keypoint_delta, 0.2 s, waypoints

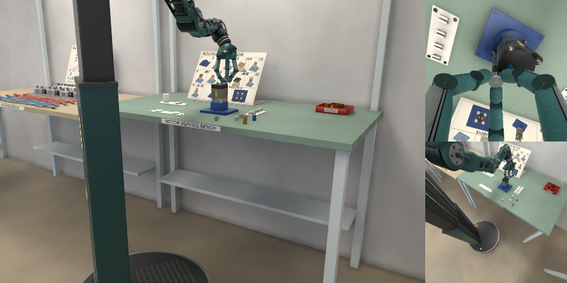R 64 164 1686, 0 100 1, -80 0 60, 16, tips 0 -17 151, 14 8 151, -14 8 151. Base. Camera 1166, 0 26 96, 100 0 0

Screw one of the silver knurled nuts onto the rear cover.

R500499501484500503516500494t500504498i494496497m506496497 B500500500
